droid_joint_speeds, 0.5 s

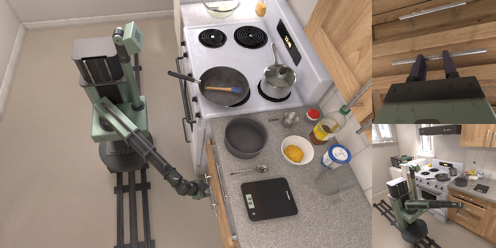R joints -37 126 132 39 -65 -63, 575 524 49, -1 71 -70, -100 -1 0, 38. Torso joints 323. Camera 956 349 1423, -51 7 -85, 14 99 0

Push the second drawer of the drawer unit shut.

[-0.08, 0.021, 0.021, -0.03, 0.05, 0.07, 0.60, 0.000]
